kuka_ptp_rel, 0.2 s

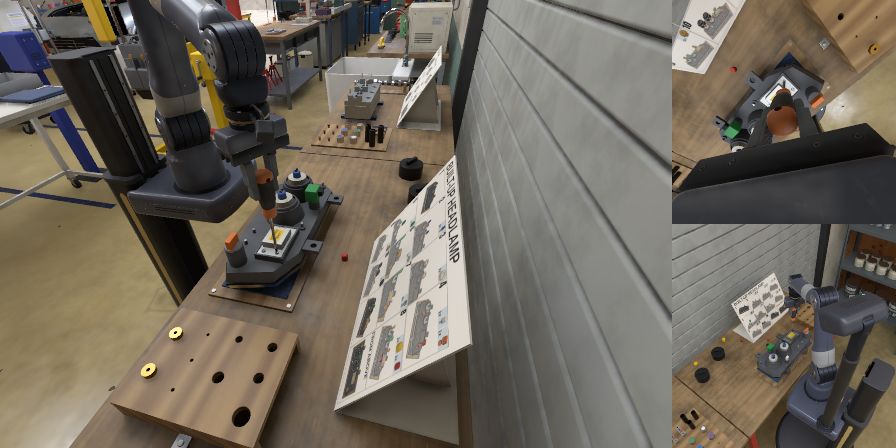R joints 37 23 85 0 73 -6, 400 -256 1113, 0 0 -100, -52 -85 0, 32. Torso joints 561. Base. Camera 649 -701 1417, -20 76 -63, 97 23 -3

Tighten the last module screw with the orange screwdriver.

PTP_REL {A1 0.08, A2 -0.09, A3 0.13, A4 0.03, A5 -0.13, A6 24.78}
GRIP(0.0)
